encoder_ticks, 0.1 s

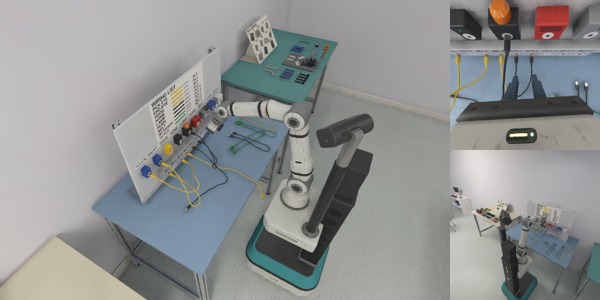R joints 1 8 103 5 41 -9, 617 6 212, 46 5 -88, 10 -100 -1, 27. Torso joints 349. Base. Camera -20 948 1254, 34 -60 -72, -87 -49 0
2056,2142,3221,2106,2514,1944,27,349,0,0,2048

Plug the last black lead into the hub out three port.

2145,2148,3256,2178,2484,1795,27,349,0,0,2048
